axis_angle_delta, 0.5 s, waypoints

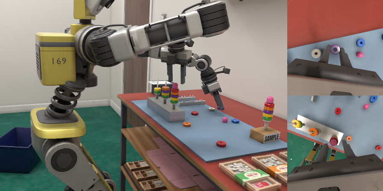R 385 -79 180, 15 10 -98, 51 -86 -1, 44. L 620 -86 52, 39 -22 -90, -49 -87 0, 29. Base. Camera -208 -993 386, 43 87 -25, 90 -43 4

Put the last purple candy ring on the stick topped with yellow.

right position: 0.7 -14.0 -3.9; rotation: -0.32 0.66 -0.68 7.0
left position: -9.8 8.2 9.7; rotation: 0.27 0.91 -0.30 0.1; gripper: 2.4
base: 0.0 0.0 0.0
